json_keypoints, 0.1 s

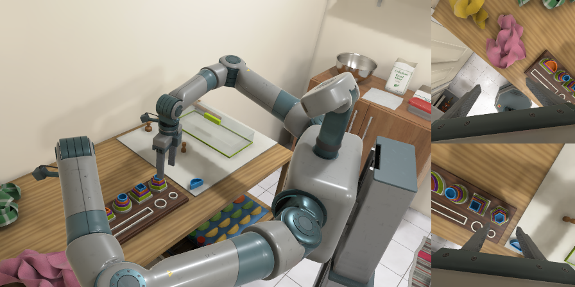R 558 -92 106, 1 0 -100, -2 -100 0, 74. L 553 369 225, -1 0 -100, 48 -88 0, 128. Base. Camera 86 917 1023, 23 -78 -58, -93 -36 11
{"right": {"points": [556.9, -92.4, 226.2, 558.9, -45.4, 106.1, 556.5, -139.5, 106.2]}, "left": {"points": [553.8, 369.7, 345.5, 588.3, 304.3, 225.4, 517.7, 434.3, 225.5]}, "base": [0.0, 0.0, 0.000]}

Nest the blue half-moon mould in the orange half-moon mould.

{"right": {"points": [512.4, -122.2, 214.0, 522.9, -75.6, 93.9, 502.3, -169.2, 94.0]}, "left": {"points": [553.9, 369.1, 345.8, 588.4, 303.9, 225.7, 517.8, 434.0, 226.0]}, "base": [0.1, 0.0, 0.000]}
